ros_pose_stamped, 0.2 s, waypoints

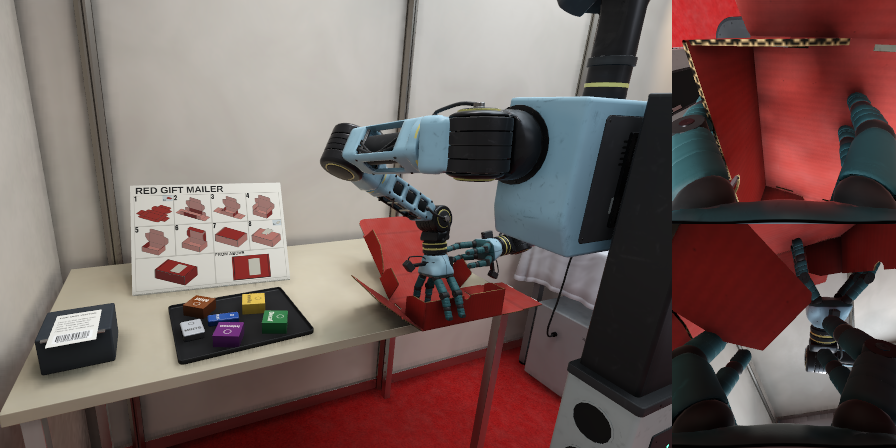R 407 -89 887, -1 99 -11, -97 2 24, 73, tips 18 -46 131, 19 43 131, -19 42 131, -19 -43 131. L 301 64 812, -25 0 -97, 97 -2 -25, 112, tips 18 66 131, 19 -66 131, -19 -66 131, -19 66 131. Base. Camera -376 666 1273, 87 -40 -28, -41 -91 4
right_pose: {position: {x: 0.4066, y: -0.0888, z: 0.8867}, orientation: {x: -0.461, y: 0.584, z: 0.529, w: 0.410}}
right_gripper: {position: 0.0730}
right_thumb: {thumb_x: 0.0184, thumb_y: -0.0463, thumb_z: 0.1306}
right_index: {index_x: 0.0186, index_y: 0.0429, index_z: 0.1311}
right_middle: {middle_x: -0.0186, middle_y: 0.0424, middle_z: 0.1313}
right_ring: {ring_x: -0.0186, ring_y: -0.0425, ring_z: 0.1312}
left_pose: {position: {x: 0.3009, y: 0.0639, z: 0.8118}, orientation: {x: -0.709, y: -0.695, z: 0.088, w: 0.088}}
left_gripper: {position: 0.1117}
left_thumb: {thumb_x: 0.0185, thumb_y: 0.0660, thumb_z: 0.1313}
left_index: {index_x: 0.0186, index_y: -0.0662, index_z: 0.1311}
left_middle: {middle_x: -0.0186, middle_y: -0.0664, middle_z: 0.1309}
left_ring: {ring_x: -0.0186, ring_y: 0.0659, ring_z: 0.1314}
base: {forward: 0.0000, left: 0.0000, turn_left: 0.000}

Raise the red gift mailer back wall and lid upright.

right_pose: {position: {x: 0.3662, y: -0.0895, z: 0.8883}, orientation: {x: -0.478, y: 0.569, z: 0.517, w: 0.425}}
right_gripper: {position: 0.0561}
right_thumb: {thumb_x: 0.0185, thumb_y: -0.0399, thumb_z: 0.1317}
right_index: {index_x: 0.0186, index_y: 0.0430, index_z: 0.1314}
right_middle: {middle_x: -0.0186, middle_y: 0.0428, middle_z: 0.1313}
right_ring: {ring_x: -0.0186, ring_y: -0.0432, ring_z: 0.1314}
left_pose: {position: {x: 0.3010, y: 0.0649, z: 0.8043}, orientation: {x: -0.706, y: -0.693, z: 0.100, w: 0.104}}
left_thumb: {thumb_x: 0.0178, thumb_y: 0.0677, thumb_z: 0.1309}
left_index: {index_x: 0.0186, index_y: -0.0633, index_z: 0.1320}
left_middle: {middle_x: -0.0186, middle_y: -0.0640, middle_z: 0.1323}
left_ring: {ring_x: -0.0186, ring_y: 0.0633, ring_z: 0.1330}
base: {forward: -0.0001, left: 0.0001, turn_left: 0.000}
